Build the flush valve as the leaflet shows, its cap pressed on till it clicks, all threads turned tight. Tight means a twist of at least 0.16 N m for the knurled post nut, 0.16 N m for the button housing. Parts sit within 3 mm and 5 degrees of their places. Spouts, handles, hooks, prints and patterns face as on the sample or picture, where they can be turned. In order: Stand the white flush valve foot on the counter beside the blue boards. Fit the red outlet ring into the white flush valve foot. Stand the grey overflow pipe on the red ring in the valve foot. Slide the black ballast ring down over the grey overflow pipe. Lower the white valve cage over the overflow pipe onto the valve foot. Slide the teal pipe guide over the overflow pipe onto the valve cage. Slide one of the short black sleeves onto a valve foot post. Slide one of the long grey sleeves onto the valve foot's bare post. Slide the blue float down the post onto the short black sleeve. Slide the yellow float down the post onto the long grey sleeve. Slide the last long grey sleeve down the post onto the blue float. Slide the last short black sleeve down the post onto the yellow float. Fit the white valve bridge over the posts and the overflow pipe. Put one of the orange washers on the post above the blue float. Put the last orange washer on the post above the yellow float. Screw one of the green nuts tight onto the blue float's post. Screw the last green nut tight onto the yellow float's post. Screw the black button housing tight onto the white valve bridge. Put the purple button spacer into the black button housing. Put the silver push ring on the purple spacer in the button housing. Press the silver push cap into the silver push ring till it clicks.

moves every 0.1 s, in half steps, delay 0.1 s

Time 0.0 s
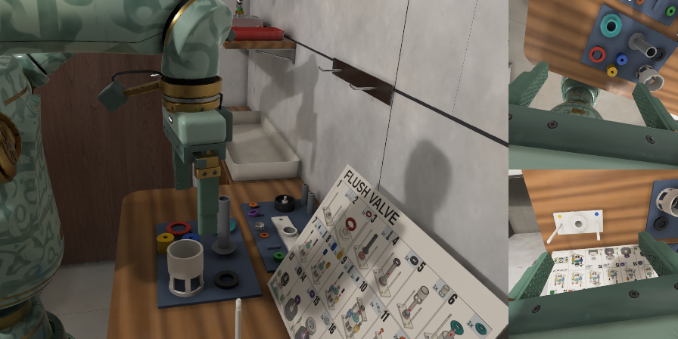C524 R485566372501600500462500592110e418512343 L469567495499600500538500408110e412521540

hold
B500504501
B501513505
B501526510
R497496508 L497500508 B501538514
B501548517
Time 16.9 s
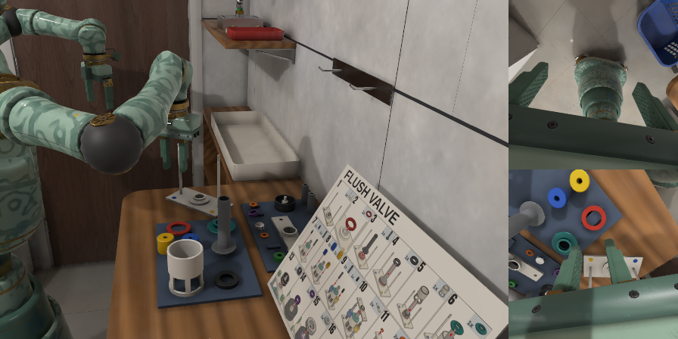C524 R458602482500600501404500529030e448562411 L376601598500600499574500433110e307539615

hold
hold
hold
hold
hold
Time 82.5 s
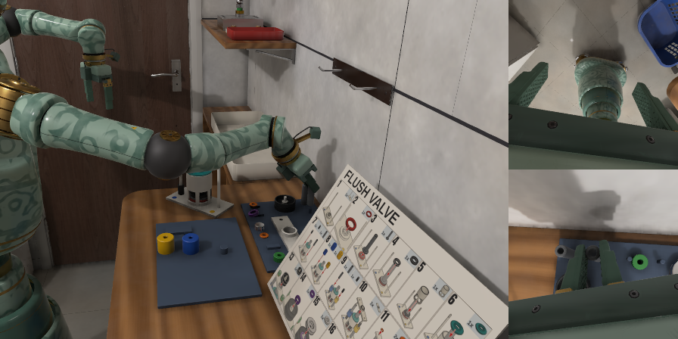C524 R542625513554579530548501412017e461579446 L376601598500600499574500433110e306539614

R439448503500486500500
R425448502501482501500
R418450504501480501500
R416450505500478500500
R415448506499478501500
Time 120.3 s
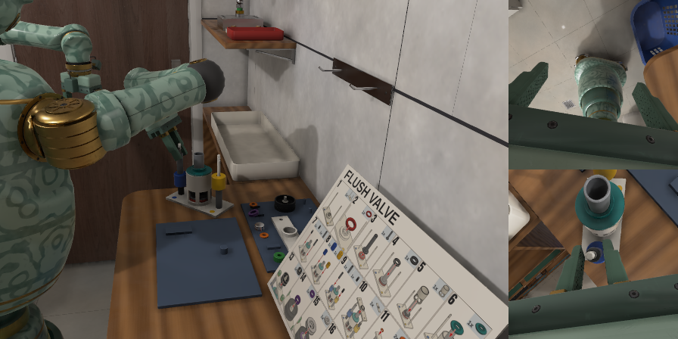C524 R452616534547587487471501404025e474552489 L378601560500600499589500455110e306539557

R499460499
R504452496
R512452492499500499500
R526456481
R548464466499502496500
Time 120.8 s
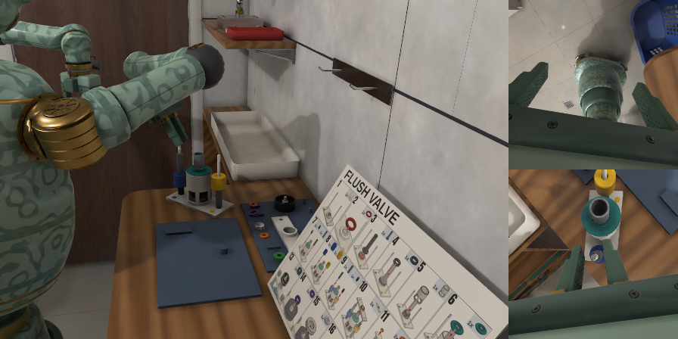C524 R455604532547587486472501404025e475543485 L378601560500600499589500455110e306539557

R563474453499504496500
R573482447497506494500e548492443
R579490444497506494500
R578498442497504494500
R578506442497504494507
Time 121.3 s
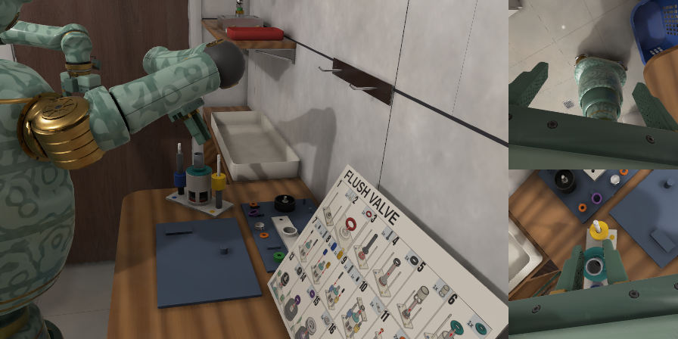C524 R475600518551585483468501405025e488541469 L378601560500600499589500455110e306539557

R579512444497506494500
R579518444497506494500
R578524442496504493500e537534434
R578528442497504491500e533542430
R576532444499504493500
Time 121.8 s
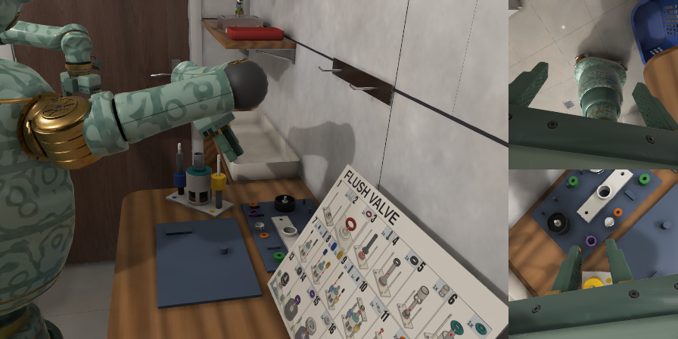C524 R494605504554582480464500407032e497546454 L378601560500600499589500455110e306539557

R576534444497506494500
R579536444497506494500
R579536444497504494500
R576536444497504494500
R576538444499504493500
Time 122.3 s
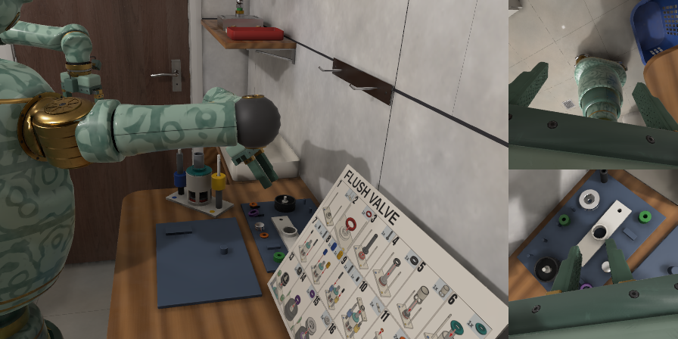C524 R518616487557578475459500409032e503560431 L378601560500600499589500455110e306539557

R576538444499504493500
R578536442497504494500
R579536444497504494500
R578536445499504493500
R578532445499504493500
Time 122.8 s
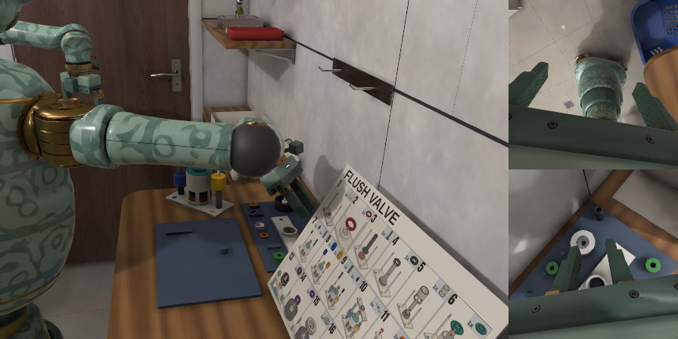C524 R538625473560574471456500410032e502565420 L378601560500600499589500455110e306539557

R569528451497504494500
R556526460499502496500
R537522473500502497500
R522514485
R510506493
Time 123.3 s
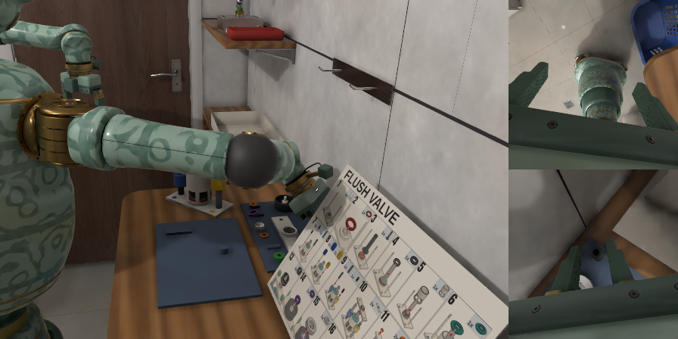C524 R553633461562571467453501412032e501568414 L378601560500600499589500455110e306539557

hold
hold
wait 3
R499498501
hold
R499500501
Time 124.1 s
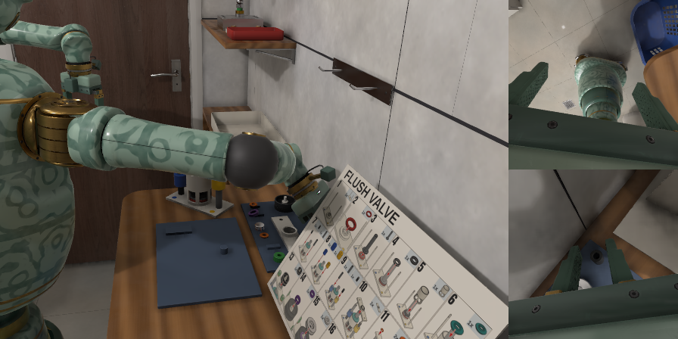C524 R554633461562571468453501412032e501568414 L378601560500600499589500455110e306539557

hold
hold
R499506499
R499514499
R500522500499500499500
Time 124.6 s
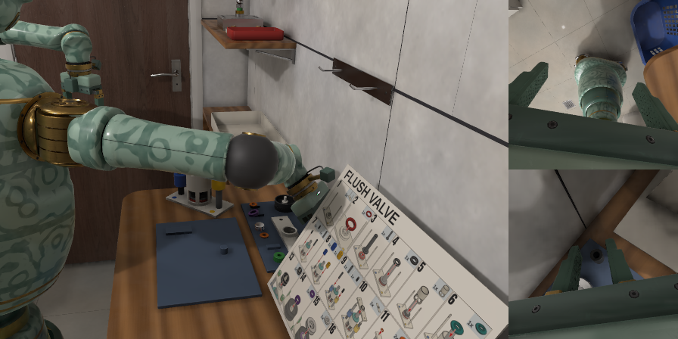C524 R554635461562571468453501412032e501568415 L378601560500600499589500455110e306539557

R500528500
R500522500
R499514499
hold
hold
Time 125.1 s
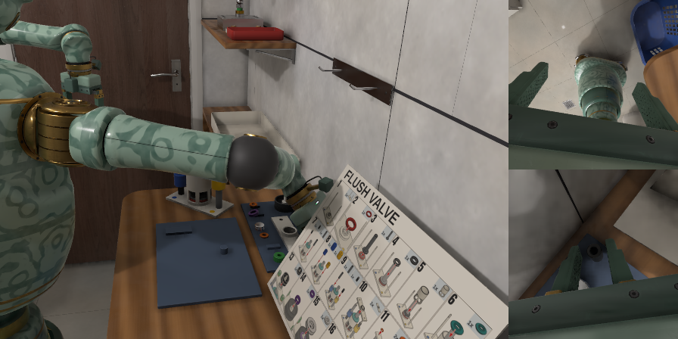C524 R554640461563571467453501412032e502570417 L378601560500600499589500455110e306539557

R500498500500500500480
hold
hold
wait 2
R500492500500500500494
R499484499
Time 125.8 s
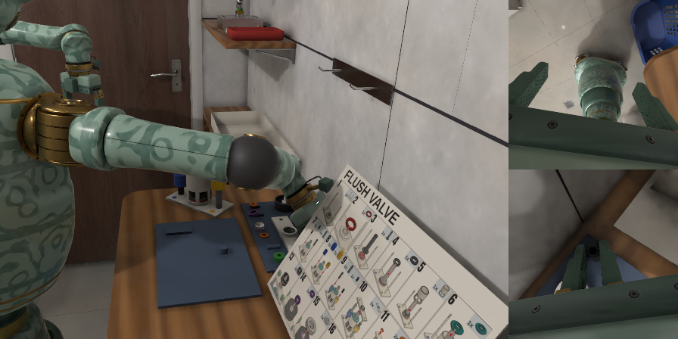C524 R554640461563571467453501412017e502570417 L378601560500600499589500455110e306539557

R499476499
R497470500
R493466504
R484462512
R465460525
